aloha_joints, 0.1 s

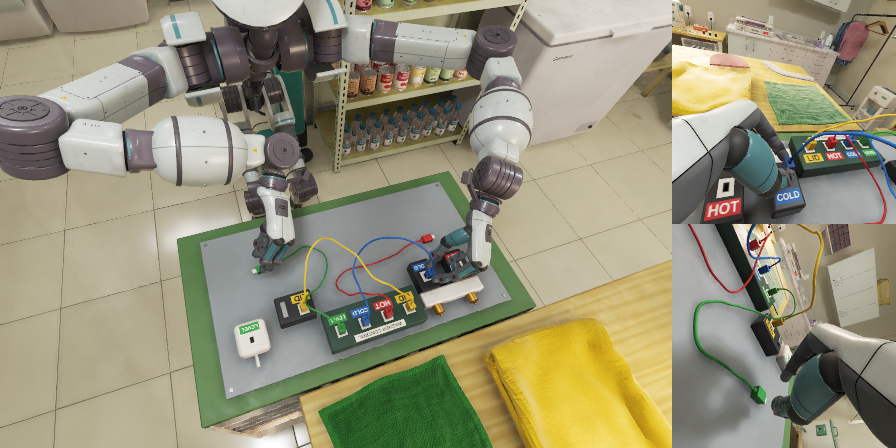R joints 150 39 -113 132 47 -103 77, 674 -175 67, 20 -58 -79, 98 6 21, 13, tips 21 34 153, 23 82 155, 9 54 92. L joints 136 59 -102 96 107 -34 44, 852 198 80, -4 -69 -72, -100 3 3, 5, tips 22 -40 153, 24 -74 155, 9 -55 79. Torso joints 287. Base. Camera 1080 -190 840, -48 24 -85, 37 93 5
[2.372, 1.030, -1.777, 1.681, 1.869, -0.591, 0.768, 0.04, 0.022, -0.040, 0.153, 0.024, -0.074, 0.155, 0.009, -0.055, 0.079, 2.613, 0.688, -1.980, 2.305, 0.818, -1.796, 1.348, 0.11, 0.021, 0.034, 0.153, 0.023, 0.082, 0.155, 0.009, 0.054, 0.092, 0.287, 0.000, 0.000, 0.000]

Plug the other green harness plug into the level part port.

[2.373, 1.031, -1.779, 1.684, 1.862, -0.588, 0.774, 0.00, 0.023, -0.044, 0.152, 0.024, -0.070, 0.153, 0.009, -0.055, 0.081, 2.607, 0.606, -1.998, 2.221, 0.935, -1.845, 1.210, 0.11, 0.021, 0.034, 0.153, 0.023, 0.082, 0.155, 0.009, 0.054, 0.093, 0.287, 0.000, 0.000, 0.000]
